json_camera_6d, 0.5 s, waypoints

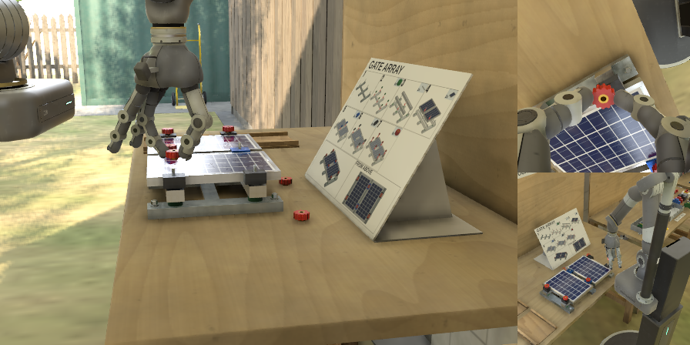R -150 -47 1056, 1 97 24, -92 -9 39, 22, tips 0 -24 176, 30 105 172, 0 21 178, -30 100 174. Base. Camera 348, -1 -97 -25
{"arm": {"position": [-0.150, -0.047, 1.056], "rotation": [-0.397, 0.226, -0.889, -0.918, -0.090, 0.387], "gripper": 0.022, "thumb": [0.000, -0.024, 0.176], "index": [0.030, 0.105, 0.172], "middle": [0.000, 0.021, 0.178], "ring": [-0.030, 0.100, 0.174]}, "base": [0.000, 0.000, 0.000]}

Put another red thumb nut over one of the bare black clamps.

{"arm": {"position": [-0.156, -0.049, 1.075], "rotation": [-0.237, 0.241, -0.941, -0.972, -0.052, 0.231], "gripper": 0.007, "thumb": [0.000, -0.019, 0.175], "index": [0.030, 0.105, 0.172], "middle": [0.000, 0.015, 0.175], "ring": [-0.030, 0.101, 0.173]}, "base": [0.000, 0.000, 0.000]}
